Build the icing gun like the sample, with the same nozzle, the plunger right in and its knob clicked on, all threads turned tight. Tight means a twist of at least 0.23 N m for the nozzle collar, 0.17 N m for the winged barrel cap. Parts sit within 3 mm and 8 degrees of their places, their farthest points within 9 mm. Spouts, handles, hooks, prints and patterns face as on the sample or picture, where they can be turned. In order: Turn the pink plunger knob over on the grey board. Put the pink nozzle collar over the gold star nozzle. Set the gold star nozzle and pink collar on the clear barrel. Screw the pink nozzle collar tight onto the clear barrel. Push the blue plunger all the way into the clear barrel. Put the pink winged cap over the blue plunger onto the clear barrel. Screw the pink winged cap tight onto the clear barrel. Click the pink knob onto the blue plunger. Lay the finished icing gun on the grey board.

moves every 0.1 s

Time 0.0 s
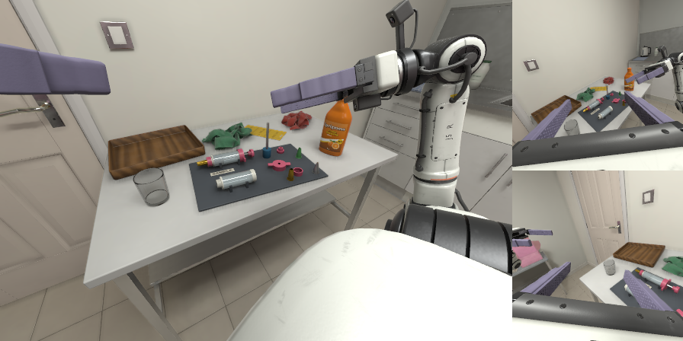C535 R511526344405528512522537590128e592578318 L452507299528524593596499472128e392542200 E449535

hold
R500497500 L500497500
R500490500e500490501 L500490500e500490500
R500483500e500483500 L500482500e500482500
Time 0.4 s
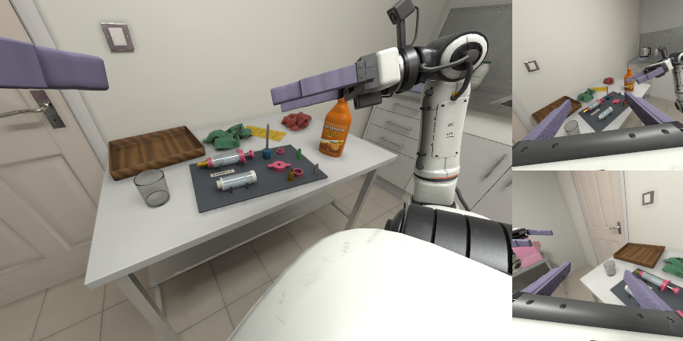C535 R511526344405528512522537590128e592579319 L452506299528523593596499472128e392542200 E449535

R500479500e500479500 L500479500e500479500
R500481500e500481499 L500481500e500481500
R500486500e500486498 L500486500e500485499
Re500494498
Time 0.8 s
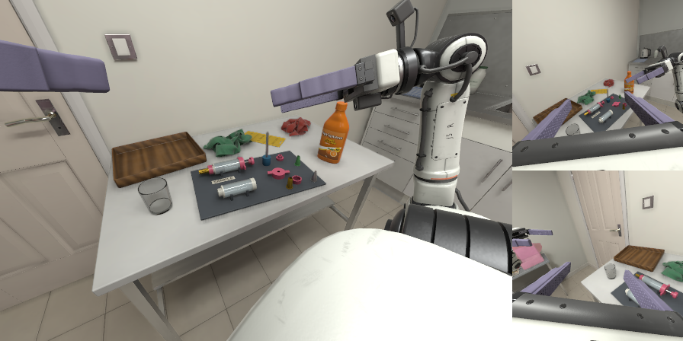C535 R511526344405528512522537590128e592578319 L452506299528524593596499472128e392542200 E449535

hold
hold
hold
hold
hold
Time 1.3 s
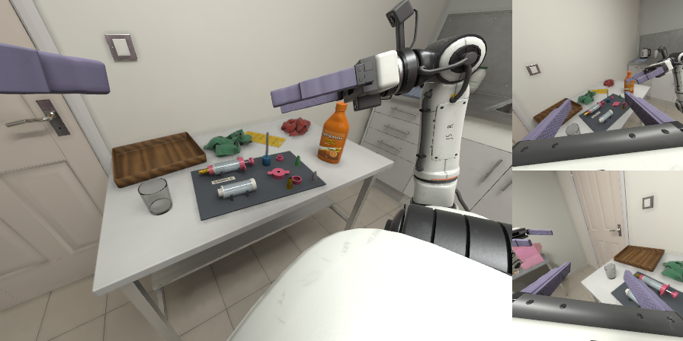C535 R511526344405528512522537590128e592578318 L452507299528524593596499472128e392542200 E449535

B501500495
B502500487
B502500479
B503500471
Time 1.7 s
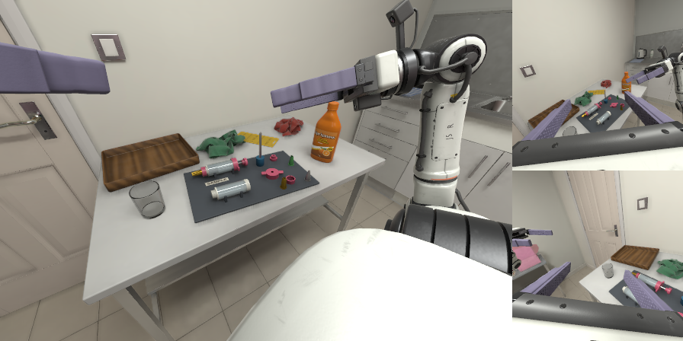C535 R511526344405529512522537590128e591578319 L452507299528524593596499472128e392542199 E449535

R501500500 L501500500 B504500463
B506500456
B506500449
R501500500 B507499443
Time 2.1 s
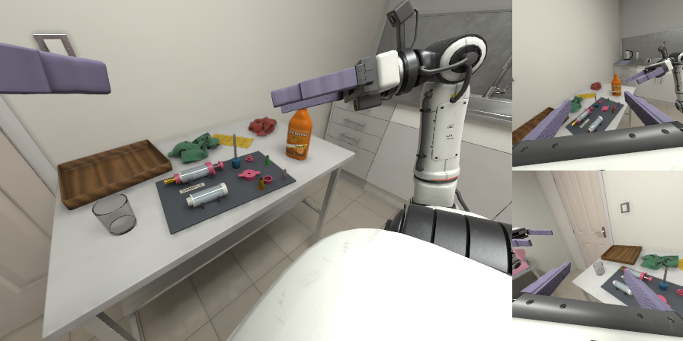C535 R511526344405529512522537590128e590578320 L452507300528524593596499472128e392542197 E449535

L501500500 B508499437
L501500501 B508500432
B508500428
B509499425
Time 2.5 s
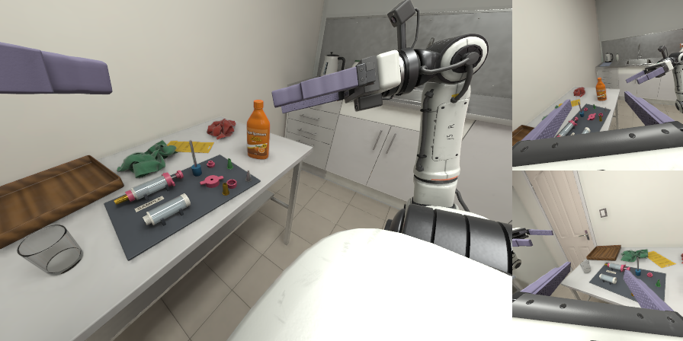C535 R511526344405528512522537590128e589578320 L452507300528524593596499472128e393542197 E449535

B509499423
B510499421
B510499419
R500500500 B509499419
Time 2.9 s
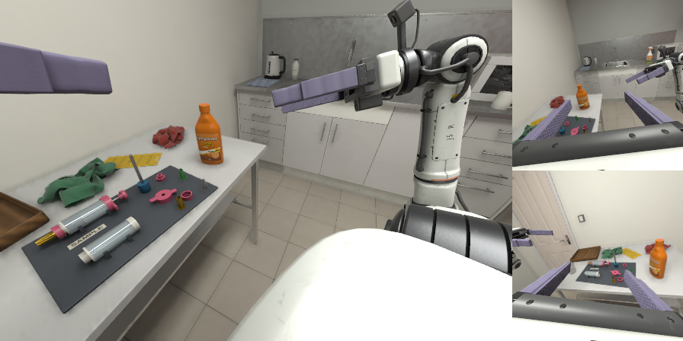C535 R511526344405528512522537590128e589578320 L452507300528524593596499472128e393542196 E449535

B509500421
B509500423
B509499425
B509499428
